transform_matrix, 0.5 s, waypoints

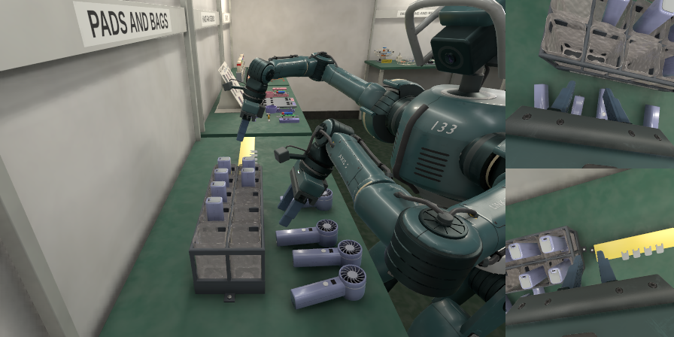R 488 -335 1013, 32 -6 -95, -18 -98 0, 28. L 435 14 946, 46 -8 -89, -19 -98 0, 52. Base. Camera 592 571 1351, -14 -88 -45, -99 16 -2
right matrix: 0.930 -0.178 0.321 0.488 -0.167 -0.984 -0.060 -0.335 0.327 0.002 -0.945 1.013; gripper: 0.028
left matrix: 0.870 -0.186 0.457 0.435 -0.167 -0.983 -0.082 0.014 0.464 -0.005 -0.886 0.946; gripper: 0.052
base: 0.000 0.000 0.000

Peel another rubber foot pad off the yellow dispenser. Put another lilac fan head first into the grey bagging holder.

right matrix: 0.927 -0.175 0.333 0.431 -0.164 -0.985 -0.062 -0.489 0.339 0.003 -0.941 0.931
left matrix: 0.977 -0.194 -0.087 0.408 -0.194 -0.981 0.017 0.030 -0.089 0.000 -0.996 0.906
